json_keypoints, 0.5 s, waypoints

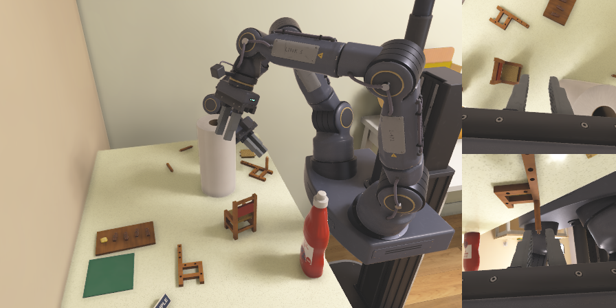R 332 -142 74, -57 59 -57, -72 -69 0, 18. L 485 42 260, 38 17 -91, 41 -91 0, 27. Base. Camera 617 814 686, -16 -83 -53, -98 20 -2
{"right": {"points": [399.9, -212.8, 142.1, 345.2, -128.6, 73.6, 318.2, -154.7, 73.4]}, "left": {"points": [439.5, 21.4, 369.0, 495.0, 20.0, 260.1, 475.6, 63.1, 259.9]}, "base": [0.0, 0.0, 0.000]}

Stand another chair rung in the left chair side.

{"right": {"points": [404.1, -216.6, 153.7, 349.3, -132.4, 85.4, 322.3, -158.5, 85.3]}, "left": {"points": [440.4, 21.0, 395.4, 495.9, 19.8, 286.4, 476.4, 63.0, 286.3]}, "base": [0.0, -0.1, 0.000]}
